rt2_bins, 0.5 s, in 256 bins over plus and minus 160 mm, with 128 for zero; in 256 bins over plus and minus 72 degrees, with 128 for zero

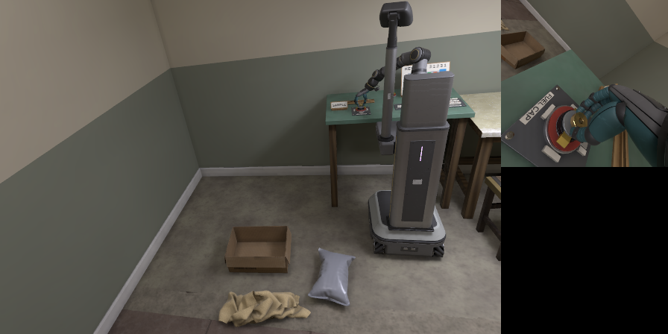R 374 269 53, 0 -1 -100, 3 100 -1, 21, tips 12 22 104, 20 55 105, 5 56 105. Base. Camera -1815 417 948, 81 27 -52, 22 -96 -16

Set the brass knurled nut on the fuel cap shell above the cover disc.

0 127 128 127 128 128 67 236 128 128 128 128 128 128 128 128 128 128 128 128
